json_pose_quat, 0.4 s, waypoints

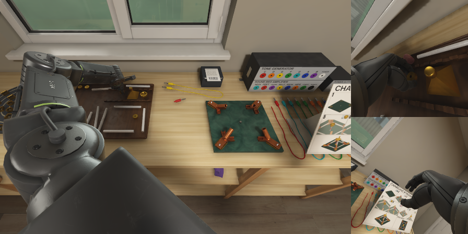R 511 -287 371, 58 27 -77, 70 32 64, 28, tips 13 19 105, 20 59 105, 5 60 105, -8 34 55, -18 33 50. L 408 693 34, 0 0 -100, -34 -94 0, 18, tips 13 -24 104, 20 -54 105, 5 -55 105, -8 -34 51, -18 -33 46. Base. Head 40 52. Camera 110 49 625, 47 39 -79, 64 -77 0
{"right": {"position": [0.511, -0.287, 0.371], "rotation": [0.184, 0.506, 0.791, 0.289], "gripper": 0.028, "thumb": [0.013, 0.019, 0.105], "index": [0.020, 0.059, 0.105], "middle": [0.005, 0.060, 0.105], "ring": [-0.008, 0.034, 0.055], "little": [-0.018, 0.033, 0.050]}, "left": {"position": [0.408, 0.693, 0.034], "rotation": [0.000, -0.985, 0.175, -0.001], "gripper": 0.018, "thumb": [0.013, -0.024, 0.104], "index": [0.020, -0.054, 0.105], "middle": [0.005, -0.055, 0.105], "ring": [-0.008, -0.034, 0.051], "little": [-0.018, -0.033, 0.046]}, "base": [0.000, 0.000, 0.000], "head": [0.698, 0.909]}

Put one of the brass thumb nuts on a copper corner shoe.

{"right": {"position": [0.511, -0.288, 0.372]}, "left": {"position": [0.414, 0.625, 0.093], "rotation": [0.001, -0.952, 0.305, 0.001], "gripper": 0.003, "thumb": [0.013, -0.036, 0.101], "index": [0.019, -0.048, 0.104], "middle": [0.005, -0.049, 0.103], "ring": [-0.008, -0.035, 0.048], "little": [-0.018, -0.034, 0.044]}, "head": [0.696, 0.909]}
